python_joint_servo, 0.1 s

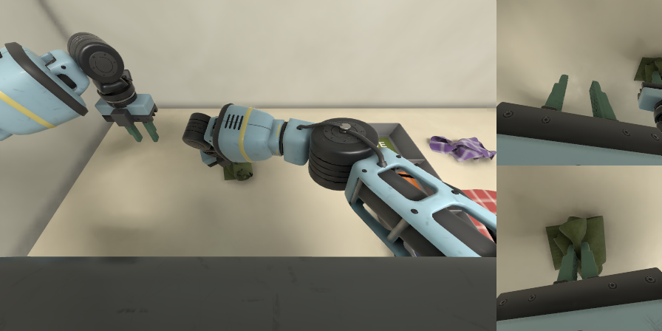R joints 100 -12 -100 57 65 -90 55, 543 52 849, 25 -31 -92, 25 -89 37, 8. L joints 102 48 -74 94 83 -99 45, 531 287 984, 1 0 -100, 1 -100 0, 36. Torso joints 445. Base. Head 0 54. Camera 165 0 1349, 59 0 -81, 0 -100 0
right.servo_j([1.749, -0.206, -1.750, 0.994, 1.127, -1.573, 0.968])
right.gripper.move(0.008)
left.servo_j([1.776, 0.835, -1.285, 1.645, 1.452, -1.729, 0.791])
left.gripper.move(0.036)
torso.move(0.445)
base.move(0.000, 0.000, 0.000)
head.move(0.001, 0.940)

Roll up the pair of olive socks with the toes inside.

right.servo_j([1.749, -0.212, -1.752, 0.994, 1.123, -1.571, 0.966])
right.gripper.move(0.025)
